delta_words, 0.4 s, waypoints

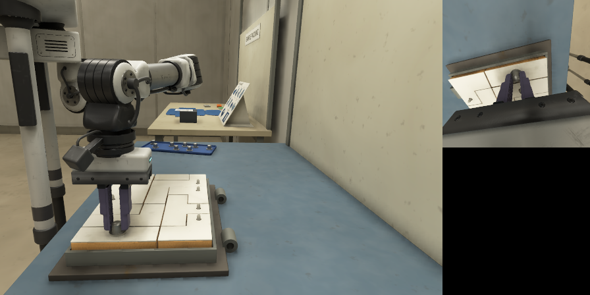R -164 241 428, 0 100 0, -100 0 -8, 16. Base. Camera 316, 1 25 97, 100 -3 0

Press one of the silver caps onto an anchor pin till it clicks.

R down 4 close 16 B500500500
